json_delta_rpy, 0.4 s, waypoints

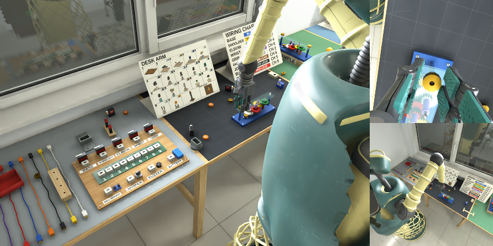R 635 -78 104, 0 -1 -100, 97 26 0, 31. Base. Camera -362 565 1017, 71 -25 -66, -33 -94 0

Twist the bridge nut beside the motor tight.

{"arm": {"position": {"x": 0.3, "y": 0.1, "z": -0.2}, "rotation": {"roll": 0.3, "pitch": 0.2, "yaw": 46.4}}}
